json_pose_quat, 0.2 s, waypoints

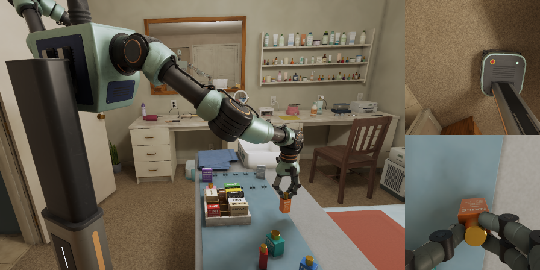R 349 -642 139, 0 -1 -100, 62 -78 1, 11, tips 0 -15 146, 12 14 147, -12 14 147. L 374 321 542, 0 0 -100, 0 -100 0, 126, tips 0 75 145, 12 -74 147, -12 -74 147. Base. Camera -466 -708 633, 84 45 -30, 46 -89 -3
{"right": {"position": [0.349, -0.642, 0.139], "rotation": [0.005, 0.945, 0.328, 0.000], "gripper": 0.011, "thumb": [0.000, -0.015, 0.146], "index": [0.012, 0.014, 0.147], "middle": [-0.012, 0.014, 0.147]}, "left": {"position": [0.374, 0.321, 0.542], "rotation": [0.000, 1.000, 0.000, -0.001], "gripper": 0.126, "thumb": [0.000, 0.075, 0.145], "index": [0.012, -0.074, 0.147], "middle": [-0.012, -0.074, 0.147]}, "base": [0.000, 0.000, 0.000]}

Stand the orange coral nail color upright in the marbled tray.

{"right": {"position": [0.353, -0.612, 0.164], "rotation": [0.000, 0.919, 0.395, -0.001], "gripper": 0.000, "thumb": [0.000, -0.005, 0.142], "index": [0.012, 0.007, 0.144], "middle": [-0.012, 0.007, 0.144]}, "left": {"rotation": [0.001, 1.000, 0.000, -0.001]}}
